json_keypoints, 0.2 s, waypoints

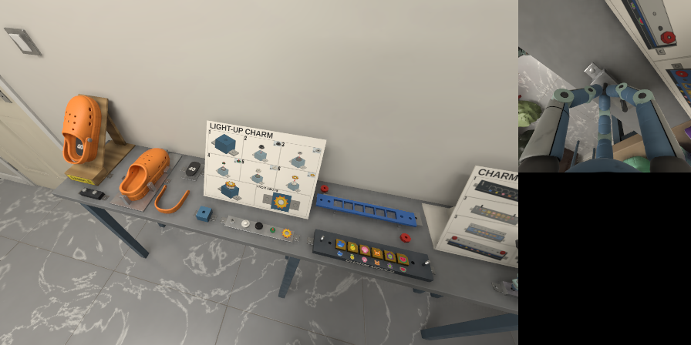R 395 -456 46, 0 0 -100, 27 -96 -1, 5, tips 0 -12 145, 9 6 145, -7 4 145. Base. Camera 47 230 730, 63 17 -76, 26 -97 0
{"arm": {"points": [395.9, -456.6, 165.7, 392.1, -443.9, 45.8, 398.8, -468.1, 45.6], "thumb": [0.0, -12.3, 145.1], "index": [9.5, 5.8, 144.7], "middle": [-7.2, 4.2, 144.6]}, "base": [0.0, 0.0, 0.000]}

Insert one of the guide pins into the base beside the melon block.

{"arm": {"points": [396.0, -456.6, 174.5, 392.8, -446.4, 54.6, 398.2, -465.7, 54.5], "thumb": [0.0, -6.6, 142.6], "index": [1.5, 0.8, 140.2], "middle": [-0.2, 0.1, 140.5]}, "base": [0.0, -0.2, 0.000]}
